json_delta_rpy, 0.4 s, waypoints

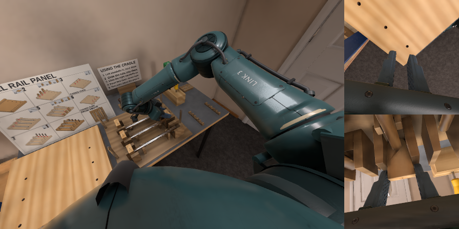R 491 -134 95, 18 -69 -71, 97 26 0, 41. L 288 418 166, -1 1 -100, -71 -70 0, 20. Base. Head -20 48. Camera 103 -27 527, 63 -23 -74, -34 -94 0

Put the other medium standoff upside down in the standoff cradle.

{"right": {"position": {"x": -2.1, "y": 8.3, "z": 0.1}, "rotation": {"roll": 0.1, "pitch": 0.0, "yaw": 0.0}, "grip": 0.28}, "base": {"forward": 0.1, "left": -0.1, "turn_left": 0.0}}
